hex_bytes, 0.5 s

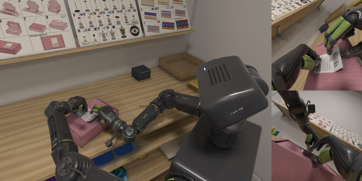R -198 610 655, -70 47 54, -37 -88 29, 22, tips 15 26 125, 24 63 125, 6 63 125, -10 40 66, -21 39 60. L -266 629 706, 11 92 37, -28 38 -88, 0, tips 16 -49 120, 23 -51 126, 6 -45 121, -10 -43 57, -22 -41 52. Base. Camera 1466, 1 57 82, 100 -2 0

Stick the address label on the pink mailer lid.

7E476A689800800800D3D7FE8307FB8008008008008008008008008008008008008038017FB800800800FFF7F881982A8007DF8168077F18178027F47EF7F87FB7EC800800800
